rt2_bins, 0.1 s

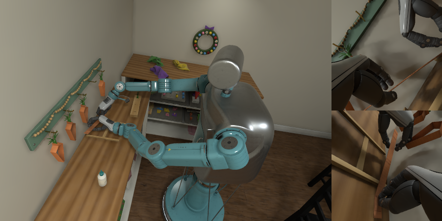R 728 -201 18, 29 -4 -96, 49 87 11, 0, tips 15 40 124, 21 50 125, 4 49 125. L 727 -47 61, 81 9 -58, -59 26 -77, 13, tips 15 -32 124, 21 -60 126, 4 -61 125. Base. Camera 361 673 825, -3 -79 -62, -99 -8 14

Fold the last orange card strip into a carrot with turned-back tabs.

0 128 128 128 128 128 128 255 128 128 128 128 128 128 128 128 128 128 128 128 128 128 128 232 128 129 128 128 128 128 128 128 128 128 128 128
